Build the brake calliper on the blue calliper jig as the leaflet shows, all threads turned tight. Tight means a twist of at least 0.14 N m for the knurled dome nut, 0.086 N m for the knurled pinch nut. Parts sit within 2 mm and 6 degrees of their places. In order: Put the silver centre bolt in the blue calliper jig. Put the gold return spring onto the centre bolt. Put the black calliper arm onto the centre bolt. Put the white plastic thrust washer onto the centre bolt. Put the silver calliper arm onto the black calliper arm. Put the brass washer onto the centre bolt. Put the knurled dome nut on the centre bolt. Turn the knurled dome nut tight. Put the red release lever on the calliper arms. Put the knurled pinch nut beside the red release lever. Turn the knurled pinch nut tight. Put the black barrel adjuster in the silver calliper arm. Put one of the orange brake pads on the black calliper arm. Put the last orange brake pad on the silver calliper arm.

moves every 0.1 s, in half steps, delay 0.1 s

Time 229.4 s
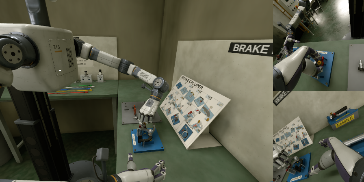C522 R509597327524536590597500474096t515488623i521606624m504606625r487607622l472604602e392575290 L513602387500600502565499576019t515470624i524436625m506436625r490459565l478460558e480541464

L498498500498396500500l501500501
L498500500498402500500
L496500498498408500500e477516551
L496500498498408498500e464556530
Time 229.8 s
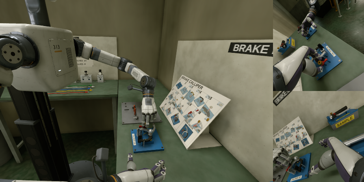C522 R509597327524536590597500474096t515488623i521606624m504606625r487607622l472604602e392575290 L512602388499600501491499600019t515470624i524435625m506436625r490460566l479460559e477540482

L496500498500404498500e450594505
L500500500500398498500e451594485
L500500500500392500500
L500500498500386500500
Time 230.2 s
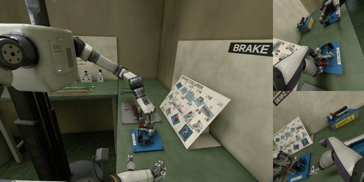C522 R509597327524536590597500474096t515488623i521606624m504606625r487607622l472604602e392575290 L511602387499600501439499579019t515470624i524435625m506436625r490459566l479460559e468555484

L500500496502382498500
L500500496502384498500t500496500i500505500m500505500
L500502496504382500500e491532387
L498502498504394500500i500505500m500505500
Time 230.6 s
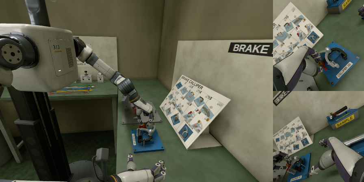C522 R509597327524536590597500474096t515488623i521606624m504606625r487607622l472604602e392575290 L512601387499600499401500512018t515470624i524436625m506437625r490459566l479460559e464566470

L498500498504432500500t500496500i500506500m500505500
L498502500502480500500t501501500i500506500m500502500
L500502502502542500500t501498499i500501499m500501499
L500502502502586502500t501493498i499501498m500502498r500500499l500500499e513480585
